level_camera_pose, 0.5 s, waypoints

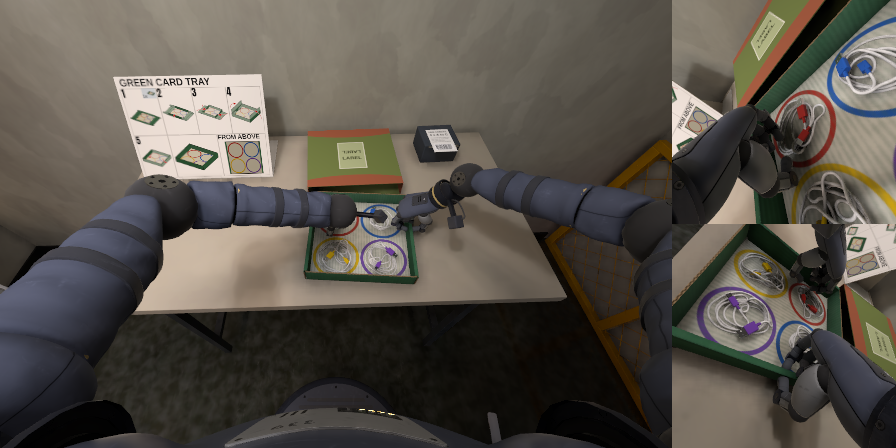R 202 638 435, 10 99 -2, -96 10 25, 2, tips 17 34 106, 19 56 108, 7 45 63, -10 43 56, -22 42 51. L -22 643 460, -21 98 0, 3 0 -100, 13, tips 17 -27 106, 17 -67 108, 6 -43 74, -10 -41 66, -22 -40 60. Base. Head 0 54. Camera 1461, 0 81 58, 100 0 0
R551660359510599498404510525002t500500500i500500500m500500500r500500500l500500500 L495661365479598500503500400013t500500500i500500500m500500500r500500500l500500500 B500500500 E500500

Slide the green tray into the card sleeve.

R551660359510599497404510525000t500505497i501493496m500499501 L489650364489599503458498409014t500501500
